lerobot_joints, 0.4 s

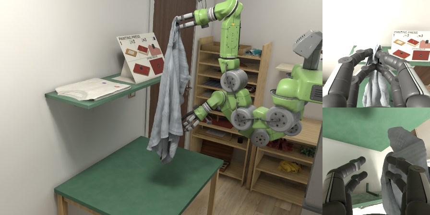R joints -19 0 47 89 154 108 47, 607 24 1190, 64 38 -67, -51 86 0, 42, tips 18 -29 147, 18 29 146, -18 29 147, -18 -28 147. L joints -9 73 69 35 39 -132 139, 610 151 1749, 95 0 -31, 0 -100 0, 0, tips 16 3 147, 18 -13 148, -18 -6 147, -18 3 147. Torso joints 834. Base. Camera -59 1513 1854, 45 -83 -33, -87 -49 5
{"right_j1.pos": -19.1, "right_j2.pos": 0.1, "right_j3.pos": 47.1, "right_j4.pos": 89.0, "right_j5.pos": 154.0, "right_j6.pos": 108.0, "right_j7.pos": 47.3, "right_grip.pos": 33, "right_thumb_x.pos": 18.4, "right_thumb_y.pos": -29.0, "right_thumb_z.pos": 146.8, "right_index_x.pos": 18.4, "right_index_y.pos": 28.8, "right_index_z.pos": 146.4, "right_middle_x.pos": -18.4, "right_middle_y.pos": 28.5, "right_middle_z.pos": 146.8, "right_ring_x.pos": -18.4, "right_ring_y.pos": -28.5, "right_ring_z.pos": 146.6, "left_j1.pos": -9.2, "left_j2.pos": 73.1, "left_j3.pos": 68.7, "left_j4.pos": 34.9, "left_j5.pos": 39.3, "left_j6.pos": -132.0, "left_j7.pos": 138.9, "left_grip.pos": 0, "left_thumb_x.pos": 16.3, "left_thumb_y.pos": 3.1, "left_thumb_z.pos": 146.9, "left_index_x.pos": 18.4, "left_index_y.pos": -13.0, "left_index_z.pos": 147.7, "left_middle_x.pos": -18.4, "left_middle_y.pos": -6.0, "left_middle_z.pos": 146.8, "left_ring_x.pos": -18.4, "left_ring_y.pos": 2.9, "left_ring_z.pos": 147.3, "t1.pos": 834.3, "forward.pos": 0.0, "left.pos": 0.0, "turn_left.pos": 0.0}

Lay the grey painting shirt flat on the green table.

{"right_j1.pos": -23.4, "right_j2.pos": -0.6, "right_j3.pos": 41.2, "right_j4.pos": 92.0, "right_j5.pos": 155.9, "right_j6.pos": 92.6, "right_j7.pos": 58.8, "right_grip.pos": 34, "right_thumb_x.pos": 18.4, "right_thumb_y.pos": -29.2, "right_thumb_z.pos": 146.8, "right_index_x.pos": 18.4, "right_index_y.pos": 28.6, "right_index_z.pos": 146.5, "right_middle_x.pos": -18.4, "right_middle_y.pos": 29.4, "right_middle_z.pos": 146.6, "right_ring_x.pos": -18.4, "right_ring_y.pos": -28.8, "right_ring_z.pos": 146.7, "left_j1.pos": -9.2, "left_j2.pos": 73.0, "left_j3.pos": 68.7, "left_j4.pos": 35.0, "left_j5.pos": 39.3, "left_j6.pos": -131.9, "left_j7.pos": 138.8, "left_grip.pos": 0, "left_thumb_x.pos": 18.5, "left_thumb_y.pos": -29.1, "left_thumb_z.pos": 123.9, "left_index_x.pos": 18.4, "left_index_y.pos": 33.2, "left_index_z.pos": 113.8, "left_middle_x.pos": -18.4, "left_middle_y.pos": 36.9, "left_middle_z.pos": 112.9, "left_ring_x.pos": -18.4, "left_ring_y.pos": -41.0, "left_ring_z.pos": 110.0, "t1.pos": 834.4, "forward.pos": -0.2, "left.pos": 0.0, "turn_left.pos": 0.0}
